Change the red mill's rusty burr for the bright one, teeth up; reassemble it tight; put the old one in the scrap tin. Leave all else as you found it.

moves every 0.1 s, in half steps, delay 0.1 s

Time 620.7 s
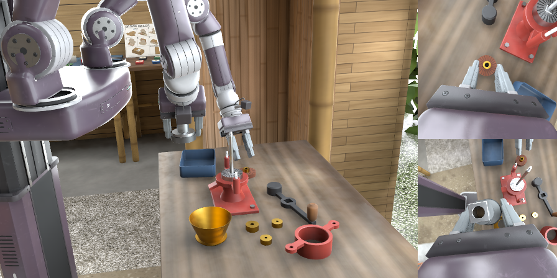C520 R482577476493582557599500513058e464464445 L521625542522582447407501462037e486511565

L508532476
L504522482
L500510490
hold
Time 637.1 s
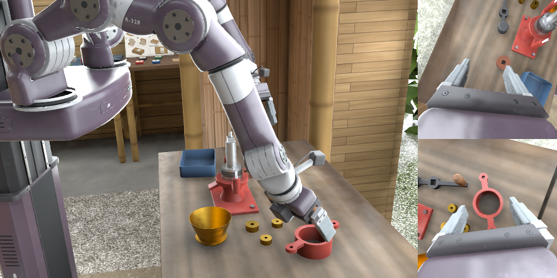C520 R550621442546582535560500420094e490514430 L536603556519582446405501468076e487500571

R518536514500502500500
R516532514
R510524510
R504512504
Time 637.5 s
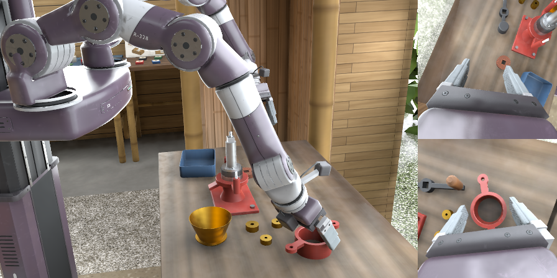C520 R554628445545582535560501420094e492521432 L536603556519582446405501468076e487500571

hold
hold
R498498500500500498475
R498498500
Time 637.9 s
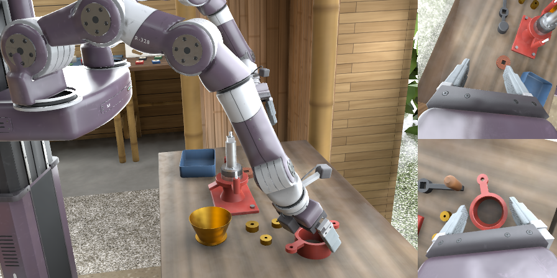C520 R554629445546582534560500420092e492522432 L536603556519582446405501468076e487500571

hold
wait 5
R498490500
R498478500
R496450504500490500500
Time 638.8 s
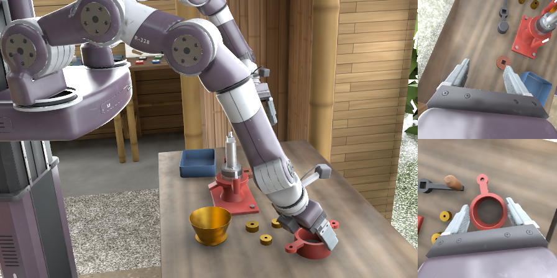C520 R554628445546582534560500420080e492521432 L536603556519582446405501468076e487500571

R488424514500480500500
R474398534500468500500
R458388556500460500500
R444396578500458498500
